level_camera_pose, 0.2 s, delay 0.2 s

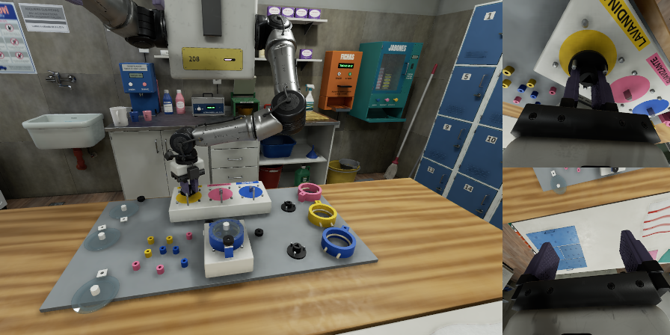R -178 -74 369, 0 100 0, 98 0 19, 94. L -200 402 688, 0 100 1, 76 0 65, 21. Base. Camera 504, 1 42 91, 100 -2 0
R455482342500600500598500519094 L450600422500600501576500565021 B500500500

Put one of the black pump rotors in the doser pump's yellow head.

L450604422500600500576500565000
